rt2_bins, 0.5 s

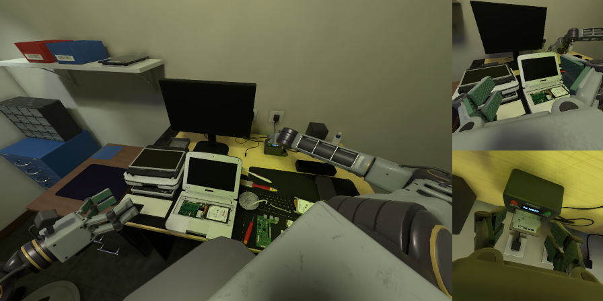R 503 -686 112, 55 -55 -63, 70 71 -1, 82. L 451 58 250, 42 -89 -16, -84 -45 30, 112. Head -34 40. Camera 94 -50 629, 63 -43 -65, -56 -83 0

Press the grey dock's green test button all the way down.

0 141 138 130 129 128 163 199 128 128 128 128 128 128 0 128 128
